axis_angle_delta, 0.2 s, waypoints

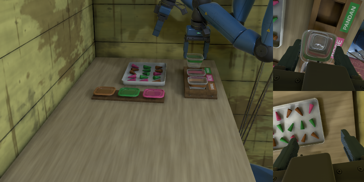R 535 -216 182, 34 0 -94, 0 -100 0, 94. L 361 -37 120, 5 -13 -99, -99 -10 -4, 73. Base. Camera 444 1363 520, 11 -92 -38, -99 -12 -1

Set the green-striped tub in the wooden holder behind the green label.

right position: 0.0 0.0 0.0; rotation: 0.20 0.98 0.02 0.5
left position: -0.8 -7.3 -1.8; rotation: 0.21 0.36 -0.91 5.6; gripper: 7.0
base: 0.0 0.0 0.0
